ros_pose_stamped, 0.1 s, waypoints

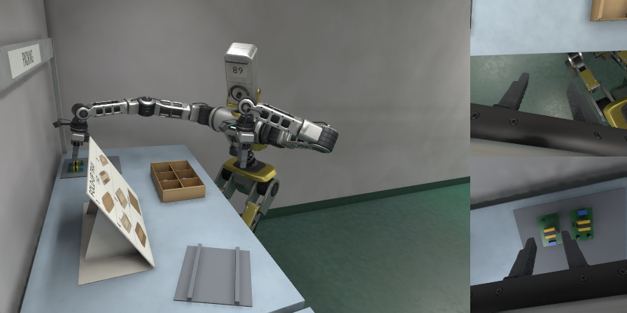R 599 -500 77, 18 -11 -98, -47 -88 1, 40. L 340 220 211, 0 0 -100, -71 -71 0, 60. Base. Camera 1182 757 615, -77 -52 -36, -59 80 9
right_pose: {position: {x: 0.5992, y: -0.5005, z: 0.0769}, orientation: {x: 0.965, y: -0.241, z: 0.099, w: 0.030}}
right_gripper: {position: 0.0400}
left_pose: {position: {x: 0.3402, y: 0.2199, z: 0.2112}, orientation: {x: -0.923, y: 0.384, z: 0.000, w: 0.001}}
left_gripper: {position: 0.0600}
base: {forward: 0.0000, left: 0.0000, turn_left: 0.000}

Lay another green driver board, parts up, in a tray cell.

right_pose: {position: {x: 0.5981, y: -0.5006, z: 0.0498}, orientation: {x: 0.965, y: -0.241, z: 0.098, w: 0.030}}
left_pose: {position: {x: 0.3403, y: 0.2200, z: 0.2112}, orientation: {x: -0.923, y: 0.384, z: -0.001, w: 0.001}}
base: {forward: -0.0004, left: -0.0001, turn_left: 0.000}
